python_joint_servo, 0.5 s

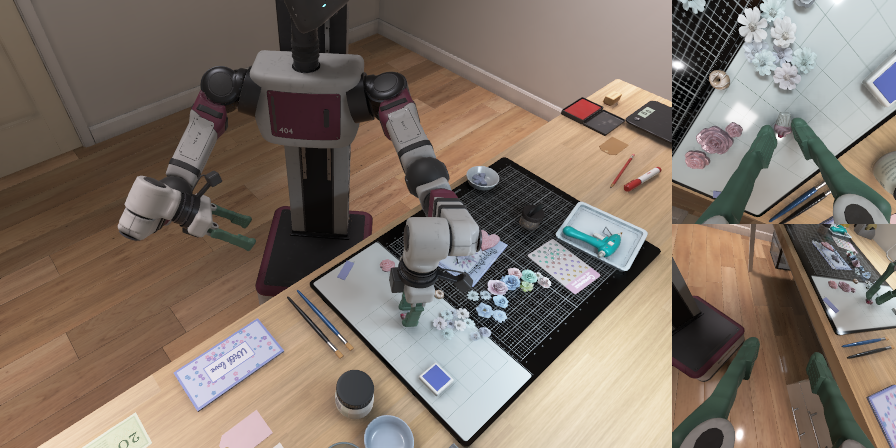R joints 51 24 76 -94 114 -71, 452 -83 61, -20 76 -62, 93 34 12, 60. L joints 77 33 33 -157 112 94, 599 269 32, 2 -1 -100, 98 18 2, 21. Torso joints 480. Camera 1121 181 822, -68 -7 -73, -10 100 0
right.servo_j([0.889, 0.424, 1.335, -1.637, 1.992, -1.231])
right.gripper.move(0.060)
left.servo_j([1.346, 0.568, 0.573, -2.742, 1.961, 1.642])
left.gripper.move(0.021)
torso.move(0.480)

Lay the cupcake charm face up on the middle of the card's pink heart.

left.servo_j([1.347, 0.567, 0.569, -2.743, 1.959, 1.641])
left.gripper.move(0.031)
